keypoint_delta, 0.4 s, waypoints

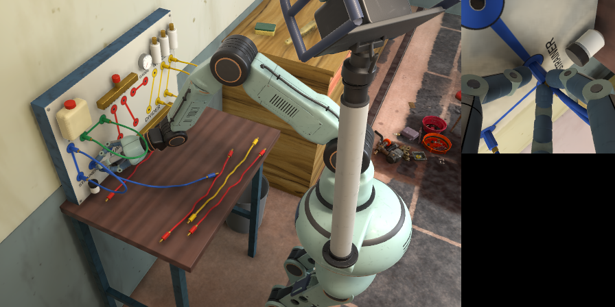R -398 1000 982, -91 36 -20, 33 36 -87, 14, tips 0 -16 146, 11 11 148, -6 11 147. Base. Camera 1948, 0 70 72, 100 -1 0

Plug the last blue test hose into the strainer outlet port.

R493500503503503490493493514t500500500i491492496m508490495
